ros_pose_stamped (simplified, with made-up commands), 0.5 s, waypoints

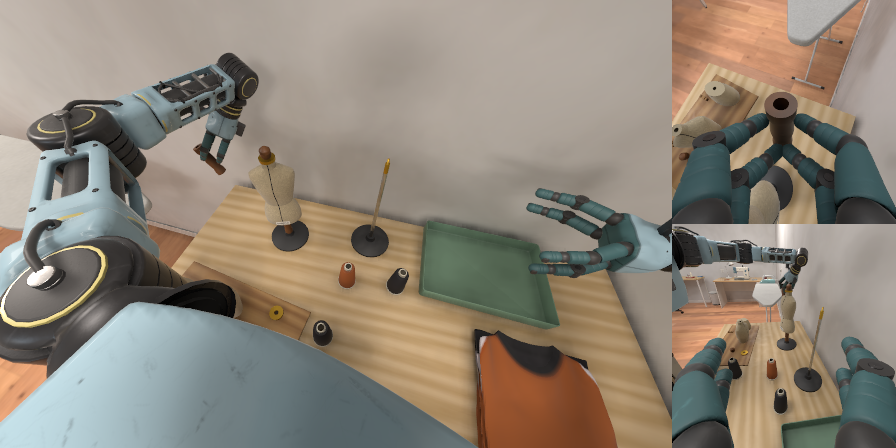R 462 -163 424, -7 97 -23, 100 8 3, 112, tips 19 -66 131, 19 66 131, -19 66 131, -19 -66 131. L 409 585 334, -41 41 -81, 81 58 -11, 23, tips 19 17 131, 19 -22 131, -19 -7 131, -19 5 131. Base. Head 29 54. Camera 118 36 730, 51 28 -81, 48 -88 0
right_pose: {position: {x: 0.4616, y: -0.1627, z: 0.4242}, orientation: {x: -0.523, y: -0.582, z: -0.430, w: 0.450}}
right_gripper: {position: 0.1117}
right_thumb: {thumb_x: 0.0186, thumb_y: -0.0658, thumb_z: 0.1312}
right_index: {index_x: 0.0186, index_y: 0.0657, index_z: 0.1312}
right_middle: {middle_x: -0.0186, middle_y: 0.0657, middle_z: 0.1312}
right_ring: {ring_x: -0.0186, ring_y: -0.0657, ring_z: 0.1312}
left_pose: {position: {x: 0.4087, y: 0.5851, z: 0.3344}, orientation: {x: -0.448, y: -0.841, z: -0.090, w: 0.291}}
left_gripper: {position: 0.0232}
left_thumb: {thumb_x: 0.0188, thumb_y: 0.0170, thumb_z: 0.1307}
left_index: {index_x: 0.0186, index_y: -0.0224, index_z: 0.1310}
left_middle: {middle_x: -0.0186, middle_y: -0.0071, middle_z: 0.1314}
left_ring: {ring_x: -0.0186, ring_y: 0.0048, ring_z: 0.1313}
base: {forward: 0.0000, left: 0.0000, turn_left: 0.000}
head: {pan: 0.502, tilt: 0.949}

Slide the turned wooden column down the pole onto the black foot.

right_pose: {position: {x: 0.4613, y: -0.1628, z: 0.4243}, orientation: {x: -0.523, y: -0.582, z: -0.431, w: 0.450}}
left_pose: {position: {x: 0.5142, y: 0.4784, z: 0.4229}, orientation: {x: -0.653, y: -0.705, z: -0.235, w: 0.144}}
left_gripper: {position: 0.0083}
left_thumb: {thumb_x: 0.0188, thumb_y: 0.0127, thumb_z: 0.1293}
left_index: {index_x: 0.0186, index_y: -0.0155, index_z: 0.1293}
left_middle: {middle_x: -0.0186, middle_y: 0.0008, middle_z: 0.1278}
left_ring: {ring_x: -0.0186, ring_y: -0.0036, ring_z: 0.1276}
base: {forward: 0.0001, left: 0.0000, turn_left: 0.000}
head: {pan: 0.503, tilt: 0.949}
